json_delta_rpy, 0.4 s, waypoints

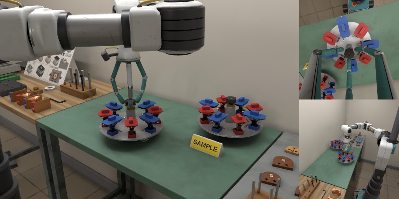R 437 -151 130, 0 0 -100, 59 80 0, 41, tips 0 -27 200, 23 14 200, -23 14 199. Base. Camera -133 -880 496, 63 69 -36, 73 -68 -3

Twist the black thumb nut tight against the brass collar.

{"arm": {"position": {"x": -0.3, "y": 0.0, "z": 0.4}, "rotation": {"roll": 0.1, "pitch": 0.1, "yaw": -17.1}, "grip": 0.10, "thumb": {"thumb_x": 0.0, "thumb_y": 7.5, "thumb_z": 0.0}, "index": {"index_x": -7.3, "index_y": -4.2, "index_z": 0.0}, "middle": {"middle_x": 6.5, "middle_y": -4.0, "middle_z": 0.0}}, "base": {"forward": 0.0, "left": 0.1, "turn_left": 0.0}}
